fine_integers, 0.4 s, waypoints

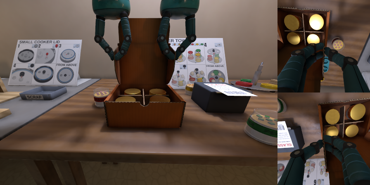R 502 -87 177, -2 0 -100, 3 100 0, 0, tips 0 -7 144, 12 6 146, -12 7 146. L 499 76 177, 0 -1 -100, -2 100 -1, 0, tips 0 8 145, 12 -6 146, -12 -6 146. Base. Head 2 21. Camera 200 3 177, 93 3 -36, 3 -100 0
50205,-8721,17747,-484,-31223,-8,0,0,-664,14431,1152,620,14591,-1151,747,14574,49950,7642,17652,-309,31410,-84,0,0,754,14462,1151,-606,14584,-1151,-574,14642,0,0,0,274,3660

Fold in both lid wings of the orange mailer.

50361,-7683,17828,-4299,-30932,38,55,0,2234,12445,1152,-1872,13152,-1152,-1734,13179,49989,6630,17737,-4190,31177,-95,0,0,-2267,12415,1152,1715,13246,-1152,1950,13169,0,0,0,282,3659
